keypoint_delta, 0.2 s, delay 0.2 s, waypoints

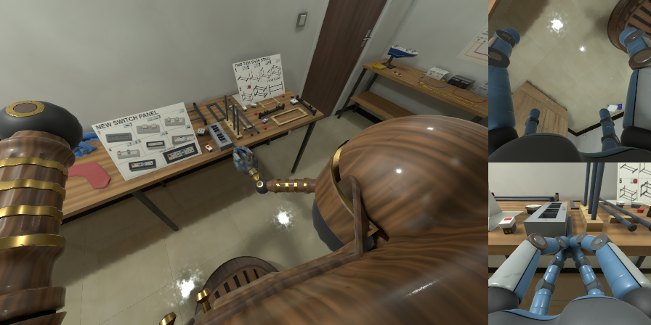R -40 732 676, -48 0 88, 62 70 34, 6, tips 0 -13 178, 13 0 178, 0 13 178, -13 0 178. L -711 406 -5, 0 100 0, 85 0 53, 195, tips 0 110 179, 110 0 179, 0 -110 179, -110 0 179. Base. Head -32 51. Camera 1538, 0 78 62, 100 0 0

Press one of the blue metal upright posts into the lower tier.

R500500499504504503497496499t500523485i467500475m500468476r534500474 L500500500501499500501500500 B500500500 E503500
